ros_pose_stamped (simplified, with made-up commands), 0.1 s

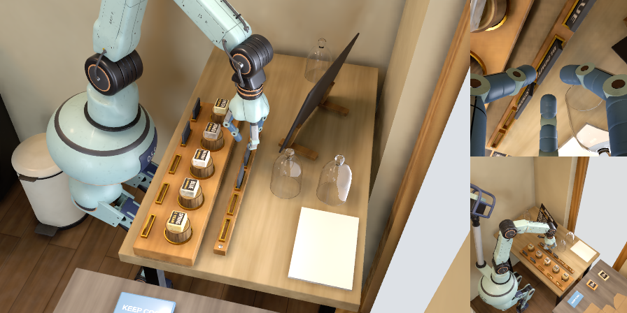R 372 -138 101, -1 1 -100, 100 0 -1, 28, tips 0 -23 146, 19 10 146, -20 11 146. Base. Camera 555 -1059 1013, -16 67 -72, 97 23 0
pose: {position: {x: 0.3720, y: -0.1381, z: 0.1007}, orientation: {x: -0.709, y: -0.706, z: 0.001, w: 0.006}}
gripper: {position: 0.0283}
thumb: {thumb_x: 0.0000, thumb_y: -0.0226, thumb_z: 0.1460}
index: {index_x: 0.0187, index_y: 0.0104, index_z: 0.1458}
middle: {middle_x: -0.0195, middle_y: 0.0112, middle_z: 0.1460}
base: {forward: 0.0000, left: 0.0000, turn_left: 0.000}

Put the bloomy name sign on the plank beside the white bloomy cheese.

pose: {position: {x: 0.3762, y: -0.1381, z: 0.0897}, orientation: {x: -0.709, y: -0.706, z: -0.002, w: 0.002}}
gripper: {position: 0.0290}
thumb: {thumb_x: 0.0000, thumb_y: -0.0222, thumb_z: 0.1470}
index: {index_x: 0.0198, index_y: 0.0109, index_z: 0.1468}
middle: {middle_x: -0.0195, middle_y: 0.0117, middle_z: 0.1470}
base: {forward: 0.0001, left: -0.0001, turn_left: 0.000}
